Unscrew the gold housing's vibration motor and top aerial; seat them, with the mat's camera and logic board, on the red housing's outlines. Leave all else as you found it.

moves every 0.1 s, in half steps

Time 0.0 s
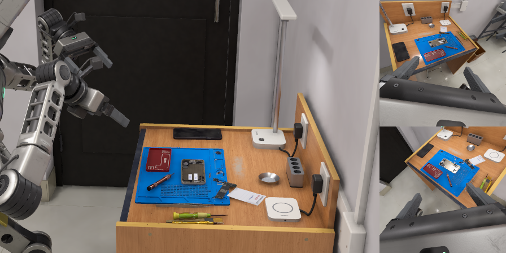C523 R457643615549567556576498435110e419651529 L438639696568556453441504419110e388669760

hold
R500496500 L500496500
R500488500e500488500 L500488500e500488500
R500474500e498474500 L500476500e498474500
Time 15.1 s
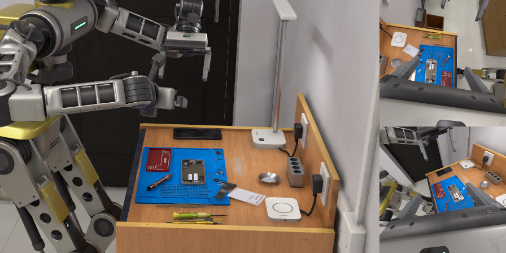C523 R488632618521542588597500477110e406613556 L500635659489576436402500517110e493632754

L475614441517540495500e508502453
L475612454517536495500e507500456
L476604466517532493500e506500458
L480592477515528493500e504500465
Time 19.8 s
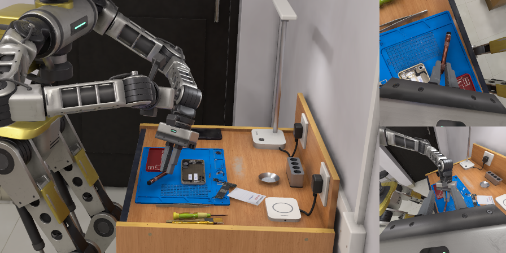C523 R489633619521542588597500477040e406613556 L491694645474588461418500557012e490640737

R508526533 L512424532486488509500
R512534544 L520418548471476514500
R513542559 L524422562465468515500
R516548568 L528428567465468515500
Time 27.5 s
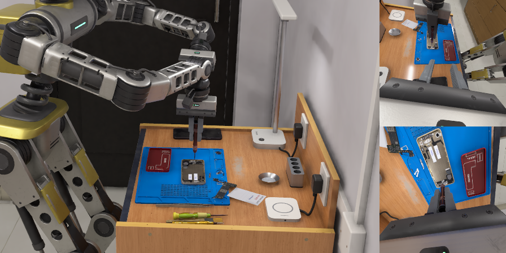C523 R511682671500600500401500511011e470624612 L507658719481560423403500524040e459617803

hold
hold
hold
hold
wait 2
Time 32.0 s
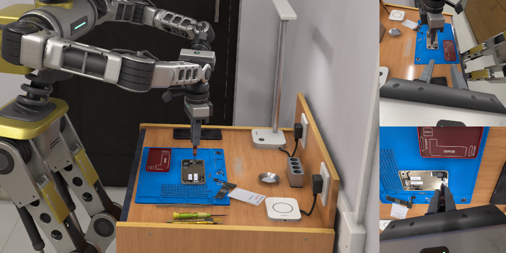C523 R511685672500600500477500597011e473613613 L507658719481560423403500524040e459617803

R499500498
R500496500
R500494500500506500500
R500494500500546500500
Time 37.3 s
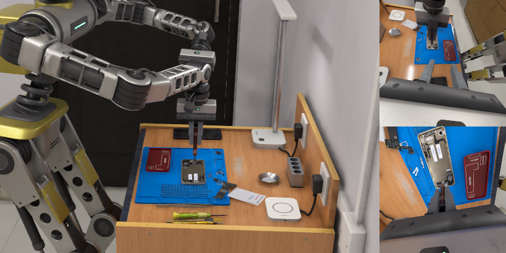C523 R512685672500600500400500503011e470623613 L507658719481560423403500524040e459617803

R500504500500408500500
R500504500500390500500
R500504500500388500500
R500504500500386500500
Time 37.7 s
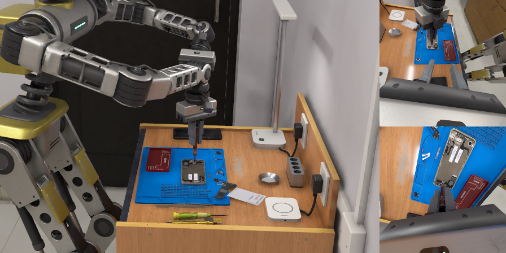C523 R512685672500600500424500435011e471621613 L507658719481560423403500524040e459617803

R500504500500386500500
R500504500500386500500
R500504500500386500500
R500504500500386500500
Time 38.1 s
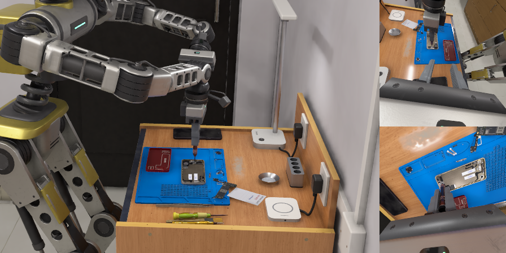C523 R512685672500600500497500400011e472619613 L507658719481560423403500524040e459617803

R500504500500386500500
R500504500500386500500
R500504500500388500500
R500504500500388500500
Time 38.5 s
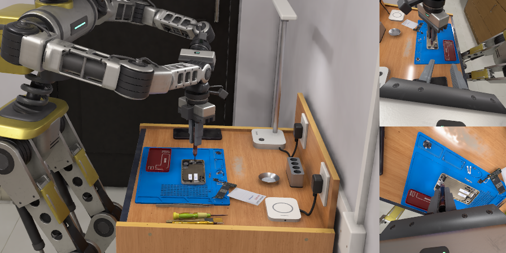C523 R512685672500600500571500430011e472617613 L507658719481560423403500524040e459617803

R500504500500386500500
R500504500500386500500
R498504501500386500500
R498504501500386500500
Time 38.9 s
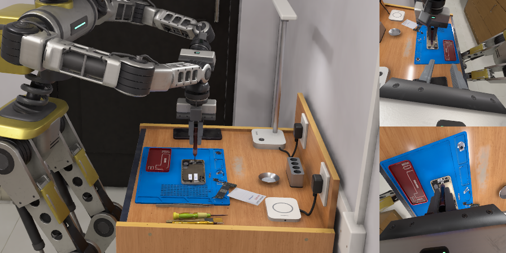C523 R512685672500600500600500505011e472615613 L507658719481560423403500524040e459617803

R500504500500386500500
R499504498500386500500
R499504498500386500500
R499504498500386500500
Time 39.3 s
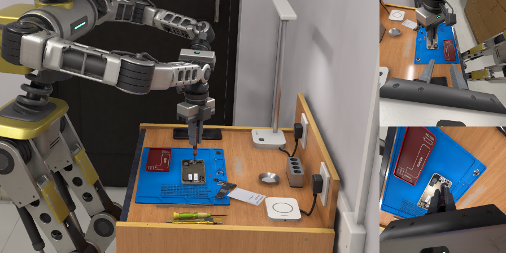C523 R511685672501600500563499577011e473614612 L507658719481560423403500524040e459617803

R500504500498388501500
R500504500498388501500
R500504500498394501500
R499504498500432500500
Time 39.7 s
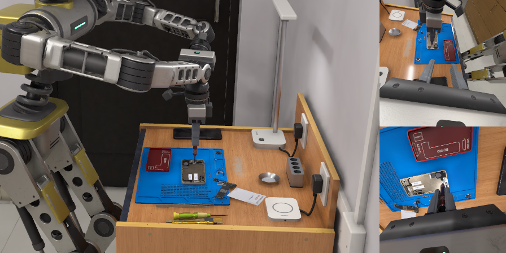C523 R511685672500600500488500599011e473613613 L507658719481560423403500524040e459617803

R499504498500474500500
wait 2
R500502500
R500500500
R500496500
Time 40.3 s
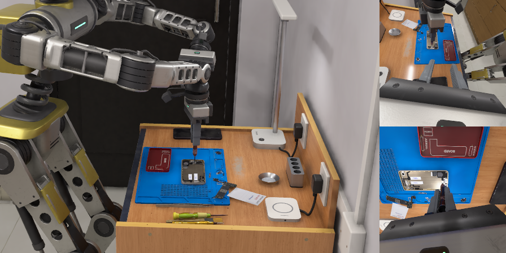C523 R511685672500600500477500597011e473612613 L507658719481560423403500524040e459617803

R499494498500506500500
R500494500500546500500
R500498500500588500500
R500500500500608500500
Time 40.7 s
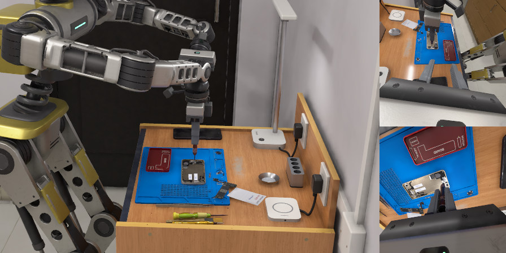C523 R511684672500600500520500598011e473612613 L507658719481560423403500524040e459617803

R500500500500610500500
R501500502500612500500
R500500500502612499500
R499500498502612499500
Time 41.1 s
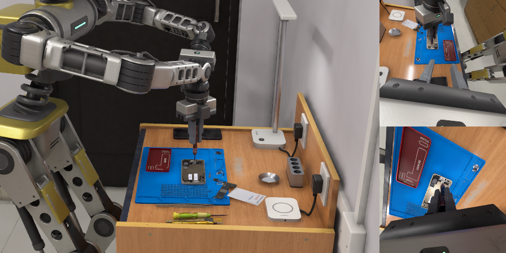C523 R511684671500600500585500552011e473614613 L507658719481560423403500524040e459617803

R500500500500612500500
R501500502500612500500
R501500502500612500500
R499500498500612500500
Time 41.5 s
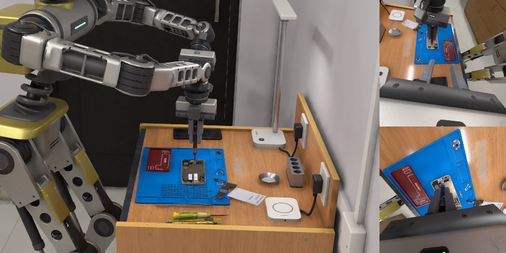C523 R511684672500600500596500472011e472615612 L507658719481560423403500524040e459617803

R499500498500612500500
R500500500500612500500
R501500502500612500500
R500500500500612500500
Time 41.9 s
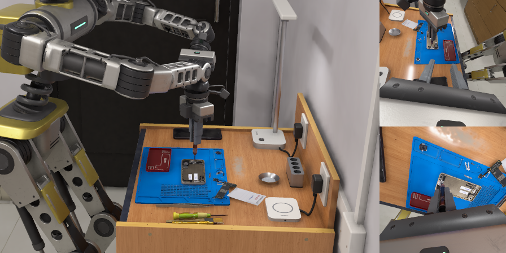C523 R512684672500600500545500410011e472617612 L507658719481560423403500524040e459617803

R500500500500612500500
R500500500500612500500
R500500500500612500500
R500500500500612500500
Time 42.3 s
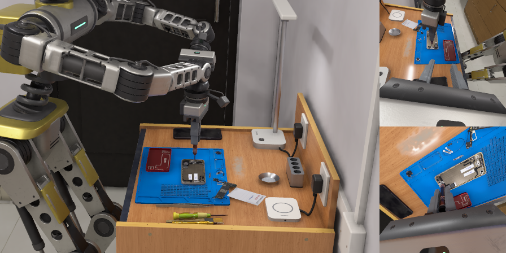C523 R511684672500600500464500407011e471618612 L507658719481560423403500524040e459617803

R500500500500612500500
R500500500500612500500
R500500500500612500500
R500500500500612500500
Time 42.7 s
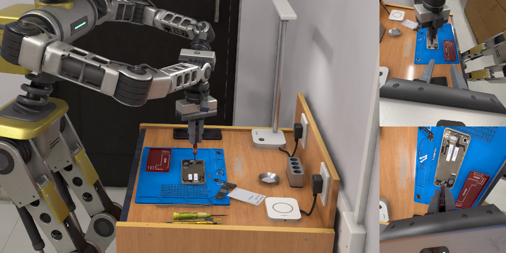C523 R512684672500600500407500463011e471621612 L507658719481560423403500524040e459617803

R500500500500606500500
R500500500500566500500
R498500501500524500500
hold
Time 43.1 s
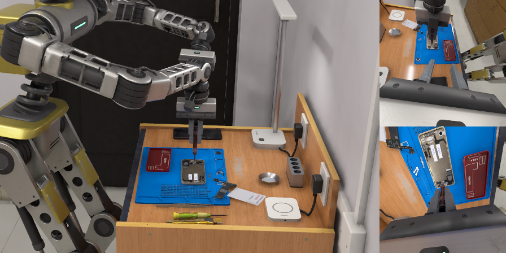C523 R511684672500600500400500502011e470622612 L507658719481560423403500524040e459617803

R500500500
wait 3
R500502500
R500504500
R500504500
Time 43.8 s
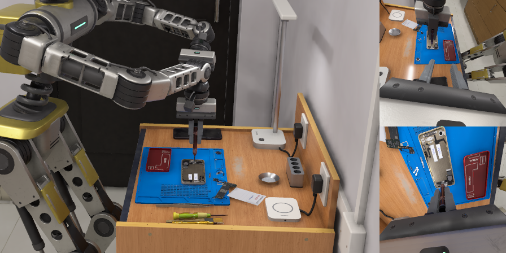C523 R511684672500600500400500502011e470623613 L507658719481560423403500524040e459617803

R500504500500502500500
R500504500
R500504500
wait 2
R500500500
R500498500
hold
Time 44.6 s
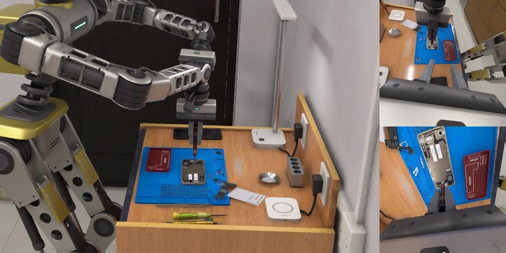C523 R511685672500600500400500503011e470623613 L507658719481560423403500524040e459617803

R500500500
R500502500
R500504500
R500504500
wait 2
R500500500
R500498500
hold
R502500499
R502502499
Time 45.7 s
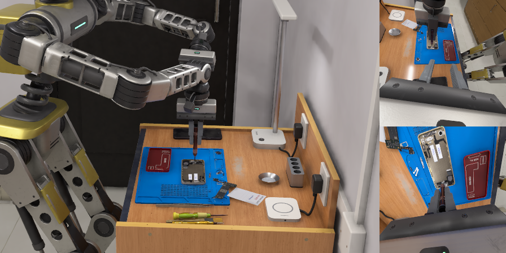C523 R512685671500600500400500503011e470623613 L507658719481560423403500524040e459617803

R500504500
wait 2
R500504500501454502500
R500504500501408502500
R498504501500388500500
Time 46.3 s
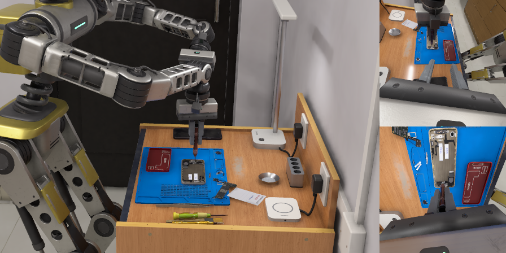C523 R512685671500600500402500481011e471622613 L507658719481560423403500524040e459617803

R500504500500386500500
R498504501500386500500
R498504501500386500500
R500504500500386500500
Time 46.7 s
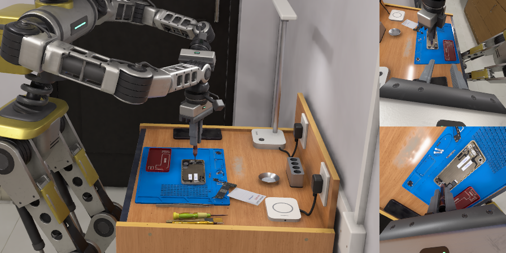C523 R512685672500600500457500410011e471619613 L507658719481560423403500524040e459617803

R500504500501386502500
R500504500500388500500
R500504500500388500500
R500504500500386500500
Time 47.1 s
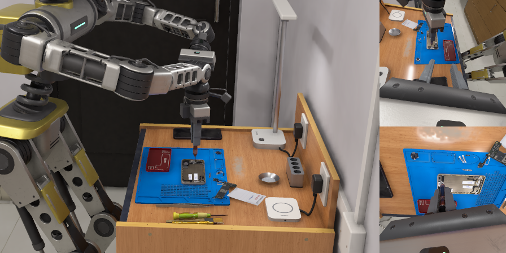C523 R512685672500600500537500407011e472617613 L507658719481560423403500524040e459617803

R500504500500386500500
R500504500500386500500
R499504498500386500500
R499504498500386500500
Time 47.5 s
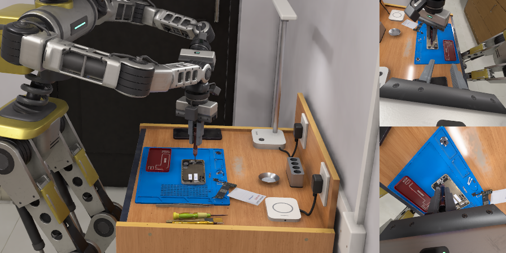C523 R512685672500600500594500465011e472616613 L507658719481560423403500524040e459617803

R499504498500386500500
R499504498500386500500
R499504498500386500500
R500504500498388501500
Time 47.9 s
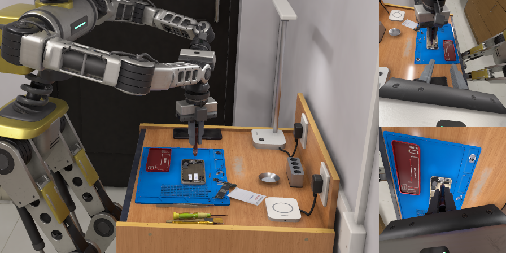C523 R512685671500600501589499545011e472614612 L507658719481560423403500524040e459617803

R500504500498388501500
R499504498500386500500
R499504498500386500500
R499504498500386500500
